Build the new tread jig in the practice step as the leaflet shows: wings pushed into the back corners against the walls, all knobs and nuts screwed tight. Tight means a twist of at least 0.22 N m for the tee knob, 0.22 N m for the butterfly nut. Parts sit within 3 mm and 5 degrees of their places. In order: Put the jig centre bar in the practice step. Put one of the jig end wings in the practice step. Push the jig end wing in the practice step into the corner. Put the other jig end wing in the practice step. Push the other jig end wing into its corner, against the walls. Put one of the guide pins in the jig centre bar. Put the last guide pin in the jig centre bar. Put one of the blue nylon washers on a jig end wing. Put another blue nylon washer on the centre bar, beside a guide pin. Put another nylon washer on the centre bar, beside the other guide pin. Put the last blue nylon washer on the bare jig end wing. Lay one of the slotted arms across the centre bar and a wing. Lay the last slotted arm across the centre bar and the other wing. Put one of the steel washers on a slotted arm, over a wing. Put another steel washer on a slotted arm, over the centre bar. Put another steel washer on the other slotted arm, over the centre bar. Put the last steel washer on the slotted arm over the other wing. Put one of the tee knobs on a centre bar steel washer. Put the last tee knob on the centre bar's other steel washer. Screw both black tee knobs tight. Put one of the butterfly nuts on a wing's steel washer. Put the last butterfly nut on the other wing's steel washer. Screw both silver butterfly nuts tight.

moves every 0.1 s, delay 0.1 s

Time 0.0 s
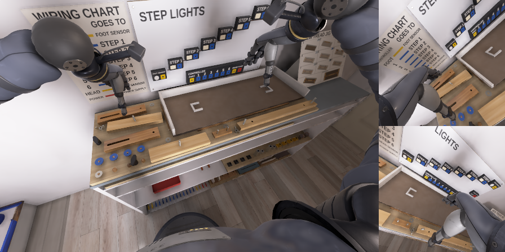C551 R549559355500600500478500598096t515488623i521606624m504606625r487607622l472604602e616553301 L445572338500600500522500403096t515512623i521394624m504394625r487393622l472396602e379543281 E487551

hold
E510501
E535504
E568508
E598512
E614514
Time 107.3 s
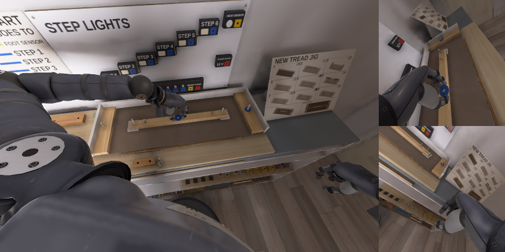C556 R605620279500600500488500599008t515530625i515563626m506543574r490540566l479539559e623550179 L486621347500600500413500451024t515473624i524434625m506434625r490457556l478458551e387560320 E526556

L552499518
L553500518
L552500518
L552500518
L550500517
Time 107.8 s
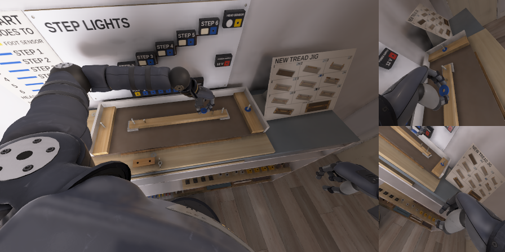C556 R604619279500600500488500599008t515530625i515563626m506543574r490540566l479539559e623550179 L515621357500600500413499451024t515473624i524434625m506434625r490457556l478458551e414566338 E526556

L542501515
L532502512e532502507
L521505508e522501504
L512506504e513502502
L505504502
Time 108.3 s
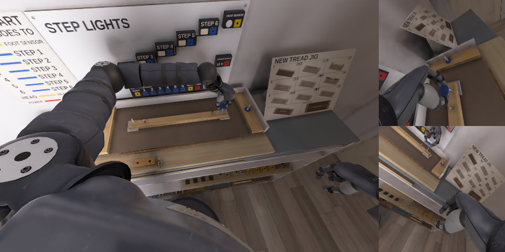C556 R604620279500600500488500599008t515530625i515563626m506543574r490540566l479539559e623550179 L535622365500600500413499451024t515473624i524434625m506434625r490457556l478458551e434569344 E526556

L501501501
hold
hold
L500502499
L500504499
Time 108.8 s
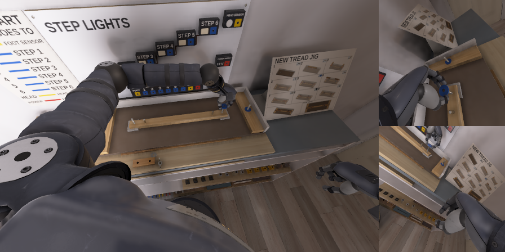C556 R604619279500600500488500599008t515530625i515563626m506543574r490540566l479539559e623550179 L537623365500600500413500451024t515473624i524434625m506434625r490457556l478458551e436569344 E526556

L500505500
L499504500
L499504500
L500504500
hold
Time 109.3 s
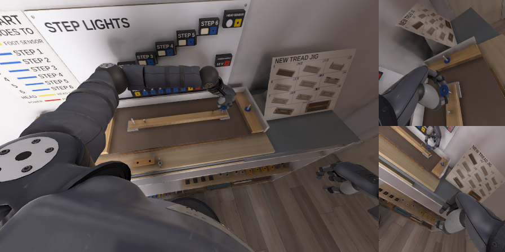C556 R605619279500600500488500599008t515530625i515563626m506543574r490540566l479539559e623550179 L537626365500600500413500451024t515473624i524434625m506434625r490457556l478458551e436570343 E526556

hold
hold
L499506499
L499512499
L500514500
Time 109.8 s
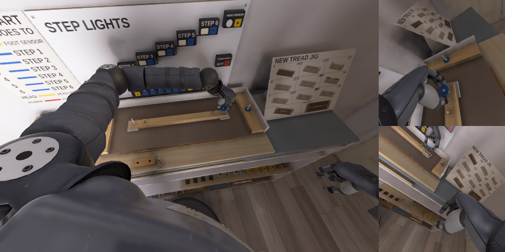C556 R604619279500600500488500599008t515530625i515563626m506543574r490540566l479539559e623550179 L537628365500600500413500451024t515473624i524434625m506434625r490457556l478458551e436571343 E526556

L500513500t502489498i499507498m500505499
L500509500
L500505500t502492498i499505499m500504499
Lt500497499i499502499m500501499
Lt499500500i500499500m500499500
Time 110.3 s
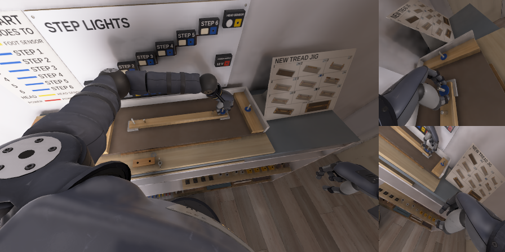C556 R604619279500600500488500599008t515530625i515563626m506543574r490540566l479539559e623550179 L537633365500600500413500451024t515474624i524434625m506434625r490457556l478458551e436574343 E526556

Lt499502500i500498500m500497500
Lt500503500i500497500m500496500
Lt500504500i500496500m500496500
Lt500506500i500492500m500494500r500500503l500501501
Li500494500r500501504l501502505
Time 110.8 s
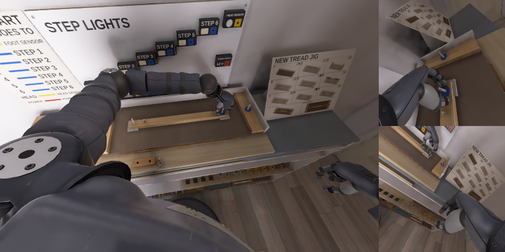C556 R604619279500600500488500599008t515530625i515563626m506543574r490540566l479539559e623550179 L537633365500600500413500451033t515478624i524430625m506429625r490457556l478458551e436574343 E526556

Lm500496500r500502507l500501504
Ll500501503
Lr500500503l500500502
Lr500500502
Lr500500502l501500502
hold
Lr500500502l500500502
